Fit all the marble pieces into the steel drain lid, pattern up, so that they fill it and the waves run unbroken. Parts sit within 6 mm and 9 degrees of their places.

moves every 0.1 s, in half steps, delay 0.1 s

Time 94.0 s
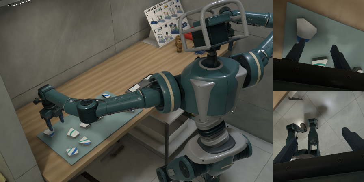C536 R604692597500600501593500537110e677652584 L381745521501600502557498582064e440683475

L478510489499490503500
L492504498
hold
hold
L498510501498498501495
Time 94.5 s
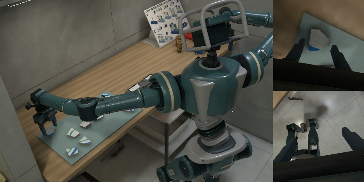C536 R604692597500600501593500537110e677652584 L374747518500600502551498586064e439684479

L497520499
L498522501500498500500
L501518502
hold
L500502500
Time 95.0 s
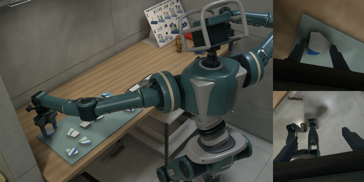C536 R604692597500600501593500537110e677652584 L374752518500600501550499587059e439686480

hold
hold
L500500500500500500484
hold
hold
hold
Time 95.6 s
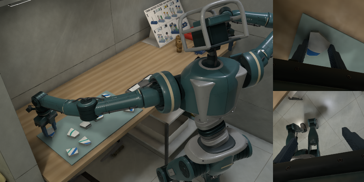C536 R604692597500600501593500537110e677652584 L374752518500600501550499587049e439686480

L500498500
L500488500500500500492
L503476501
L511470508500498500500
L522470515500496500500
